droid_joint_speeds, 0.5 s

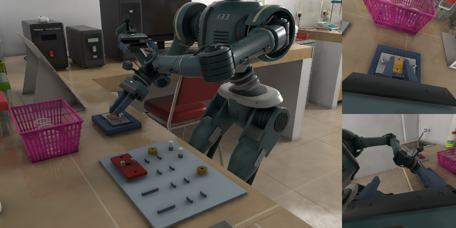R joints 11 28 16 130 -71 89 -36, 338 -153 215, 12 97 -20, 99 -12 3, 110. L joints 81 18 -98 106 -150 84 96, 523 5 54, 75 -1 -67, -1 -100 0, 25. Torso joints 318. Base. Camera 890 946 421, -49 -79 -36, -85 53 -1

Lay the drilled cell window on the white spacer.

[0.00, 0.00, 0.00, 0.00, 0.00, 0.00, 0.00, 0.00, 0.00, -0.01, -0.01, -0.01, 0.00, 0.01, -0.01, 0.63, 0.000, 0.000, 0.000, 0.000]
